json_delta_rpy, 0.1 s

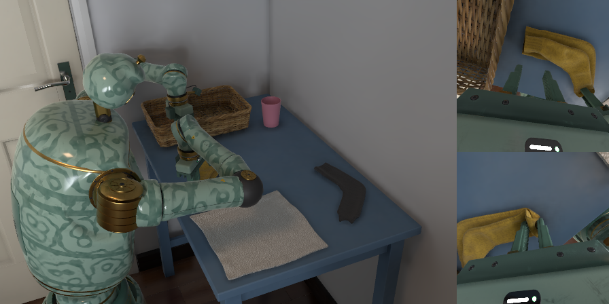R 386 63 815, 5 5 -100, -70 -71 -7, 17. L 423 279 880, 2 -7 -100, 19 -98 7, 41. Base. Camera 47 -1171 1707, 30 80 -52, 93 -37 -5

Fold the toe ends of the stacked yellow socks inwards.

{"right": {"position": {"x": 1.8, "y": 1.8, "z": 0.1}, "grip": 0.10}}
